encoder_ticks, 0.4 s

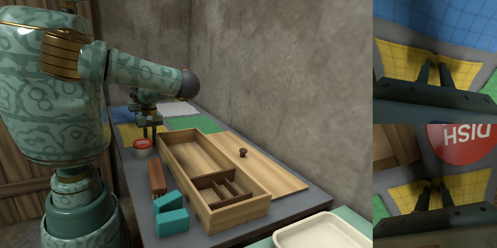R joints 83 5 -111 105 95 -86 41, 321 27 814, 0 0 -100, -100 1 0, 25. L joints 44 57 -69 128 85 -104 9, 324 234 814, 0 -1 -100, 100 -1 0, 23. Torso joints 326. Base. Camera 108 -826 1263, 38 84 -39, 91 -40 3
2995,2105,780,3239,3127,1069,2516,25,2547,2701,1263,3507,3019,869,2147,23,326,0,0,2048

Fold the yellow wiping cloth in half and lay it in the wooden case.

2992,2105,778,3236,3124,1071,2515,21,2545,2701,1263,3505,3016,872,2144,19,326,0,0,2048
